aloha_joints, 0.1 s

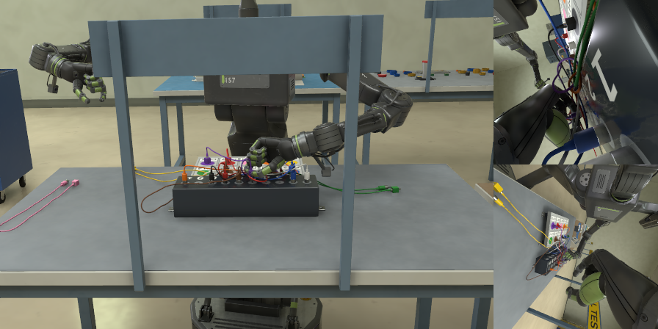R joints 90 92 -87 93 -24 83 27, 396 -368 271, 65 57 -51, -65 76 1, 13, tips 15 27 124, 15 66 125, 6 43 74, -10 40 66, -22 39 59. L joints 47 52 -60 95 133 -48 -151, 489 99 103, 64 -64 -43, 70 72 -3, 1, tips 16 -35 107, 19 -56 108, 6 -45 62, -11 -43 56, -22 -42 51. Torso joints 455. Base. Camera 1688 394 530, -92 -23 -31, -23 97 -2
[0.812, 0.908, -1.053, 1.665, 2.315, -0.841, -2.631, 0.01, 0.016, -0.035, 0.107, 0.019, -0.056, 0.108, 0.006, -0.045, 0.062, -0.011, -0.043, 0.056, -0.022, -0.042, 0.051, 1.578, 1.603, -1.517, 1.621, -0.418, 1.451, 0.469, 0.13, 0.015, 0.027, 0.124, 0.015, 0.066, 0.125, 0.006, 0.043, 0.074, -0.010, 0.040, 0.066, -0.022, 0.039, 0.059, 0.455, 0.000, 0.000, 0.000]

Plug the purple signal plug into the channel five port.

[0.802, 0.897, -1.052, 1.648, 2.312, -0.845, -2.645, 0.00, 0.022, -0.065, 0.084, 0.026, -0.029, 0.085, 0.006, -0.045, 0.062, -0.011, -0.043, 0.056, -0.022, -0.042, 0.051, 1.577, 1.600, -1.517, 1.619, -0.418, 1.451, 0.469, 0.13, 0.015, 0.027, 0.124, 0.015, 0.066, 0.125, 0.006, 0.044, 0.074, -0.010, 0.040, 0.067, -0.022, 0.039, 0.059, 0.455, 0.000, 0.000, 0.000]
